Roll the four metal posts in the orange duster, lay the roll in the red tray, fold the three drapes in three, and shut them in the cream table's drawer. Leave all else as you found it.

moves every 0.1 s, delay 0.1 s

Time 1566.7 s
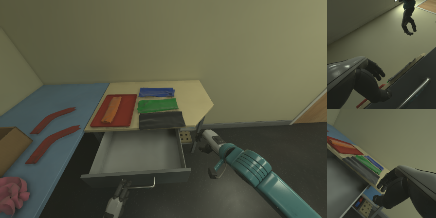C541 R540617324480592534484462591020t515529624i521564625m504564625e603604236 L461650289519549585488587452038t515479624i522427625m504427625e427604186 E500541

Le529500491
Lt500501500i499499500m500499500e527499494
L499498501499502500500
L498497501497504501500i500499500e496498498
L496495502496506502500
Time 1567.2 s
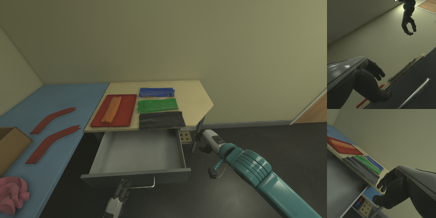C541 R540617324480592534484462591020t515529624i521564625m504564625e603604236 L461650289522551583487586450039t515480624i521426625m504426625e435604183 E500541

L495492504494508502500
L494490505493510502500
L493490505493511502500
L495490507493509503500
L500490510492507504500
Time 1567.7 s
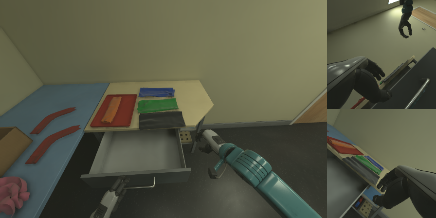C541 R540617324480592534484462591020t515529624i521564625m504564625e603604236 L458646291532561573475579444039t515480624i521426625m504426625e417601185 E500541

L505489514492505504500
L509489518491502504500
L513488521491499504500
L515488521491499504500
L515489521491499505500
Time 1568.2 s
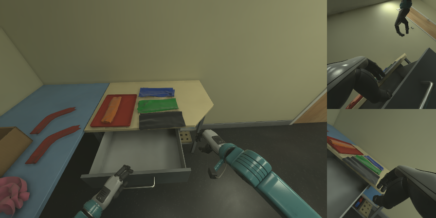C541 R540617324480592534484462591020t515529624i521564625m504564625e603604236 L463641300530574560467567433039t515480624i521426625m504426625e408603195 E500541

L515489521491498505500
L516491521491497504500
L517492520491496504500
L518494520492495504500
L519495520492494503500
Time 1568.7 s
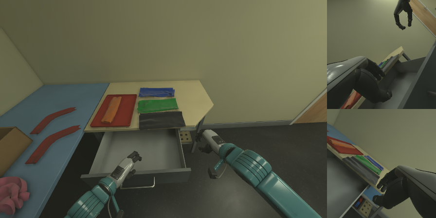C541 R540617324480592534484462591020t515529624i521564625m504564625e603604236 L472636311519586547467551421039t515480624i521426625m504426625e412610211 E500541

L520495519492494503500
L520494519492495503500
L519495519492495503500
L517496517493495503500e524507530
L513496513495496502500e514503526
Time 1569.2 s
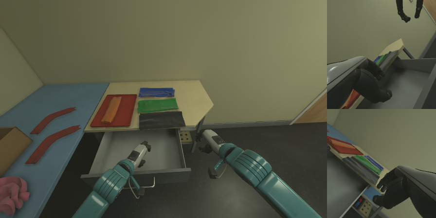C541 R540617324480592534484462591020t515529624i521564625m504564625e603604236 L481634321510593536473537411039t515480624i521426625m504426625e427617226 E500541

L508497508496497501500e506500519
L504499504
hold
hold
hold
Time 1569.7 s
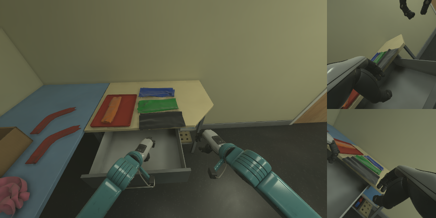C541 R540617324480592534484462591020t515529624i521564625m504564625e603604236 L483633323509594533475534409039t515480624i521426625m504426625e429617231 E500541

B504501500
B514505500
B528510500
B541514500
B550516500
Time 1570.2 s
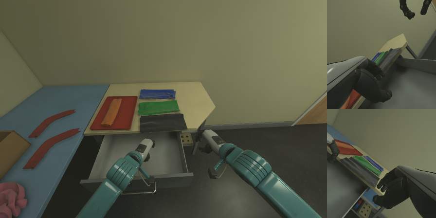C541 R540617324480592534484462591020t515529624i521564625m504564625e603605236 L483633324509594533475534409039t515480624i521426625m504426625e429617231 E500541

B552517501
B549516501
B541513500
B528509500
B513505500
